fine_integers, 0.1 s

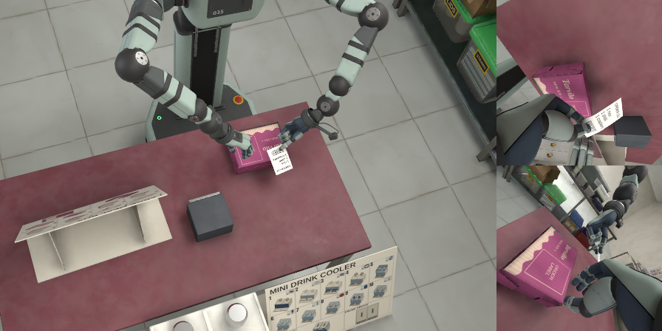R 484 -60 125, 7 0 -100, 29 96 2, 19, tips 13 23 104, 18 55 105, 4 56 105, -11 56 103. L 521 69 148, 49 -84 -23, 53 8 85, 0, tips 13 -36 104, 14 -44 105, 5 -38 52, -8 -36 47. Base. Camera 1291 -494 1876, -38 23 -90, 31 94 11
48413,-5967,12542,4581,30380,147,1934,1256,2338,10417,1754,5513,10504,352,5550,10536,-1079,5556,10264,52096,6937,14803,15628,8976,66,0,1283,-3553,10425,1419,-4363,10521,537,-3764,5235,-825,-3590,4690,0,0,0

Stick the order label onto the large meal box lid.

49554,-5246,12185,4360,30401,223,1896,1277,2413,10419,1751,5512,10502,356,5502,10532,-1145,5607,10261,47825,4742,13498,16005,8815,-1150,56,1480,-4553,10052,1561,-3417,10095,534,-3764,5221,-823,-3593,4683,-6,0,3
